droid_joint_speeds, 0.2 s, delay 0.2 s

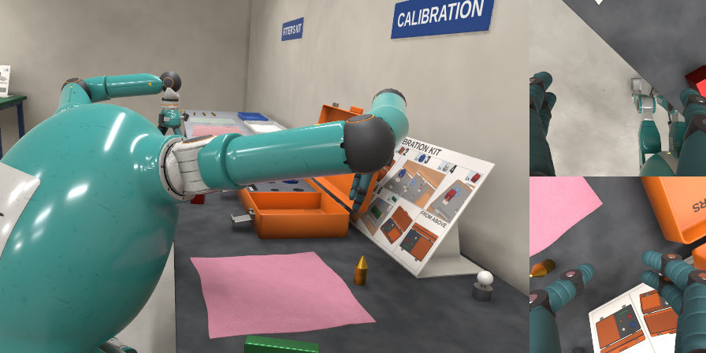R joints 127 112 -85 105 117 -94 -3, 429 -416 144, -2 19 -98, 91 41 6, 49, tips 0 -33 145, 12 32 147, -12 32 147. L joints 113 91 -63 114 -73 98 -38, 458 295 132, 0 0 -100, 0 -100 0, 126, tips 0 75 145, 12 -74 147, -12 -74 147. Torso joints 340. Base. Camera -490 -821 441, 78 58 -25, 61 -79 7

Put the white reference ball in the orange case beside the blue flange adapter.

[-0.06, 0.46, 0.05, -0.09, -0.17, -0.27, -0.95, 0.61, 0.000, 0.000, 0.000, 0.000, 0.000, 0.000, 0.000, 0.000, 0.000, 0.00, 0.00, 0.00, -0.01, 0.00, 0.00, 0.00, 0.00, 0.000, 0.000, 0.000, 0.000, 0.000, 0.000, 0.000, 0.000, 0.000, -0.001, 0.000, 0.000, 0.00]
